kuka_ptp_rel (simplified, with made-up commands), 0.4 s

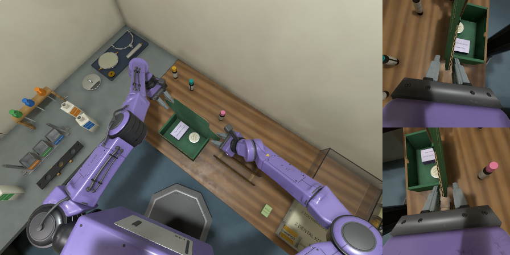R joints 102 44 52 106 108 25 -40, 505 -71 127, 19 62 -77, 96 -29 0, 32. L joints 93 -16 -54 55 130 -117 75, 589 205 128, -19 -61 -77, -96 29 0, 32. Torso joints 816. Base. Camera 274 -57 958, 28 13 -95, 36 -93 -3

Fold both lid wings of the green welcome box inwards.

R: PTP_REL {A1 0.02, A2 -0.05, A3 -0.08, A4 -0.02, A5 0.16, A6 -0.11, A7 -0.07}
R: GRIP(7.4)
L: PTP_REL {A1 -0.05, A2 0.02, A3 0.01, A4 -0.04, A5 -0.01, A6 0.04, A7 -0.03}
L: GRIP(6.6)
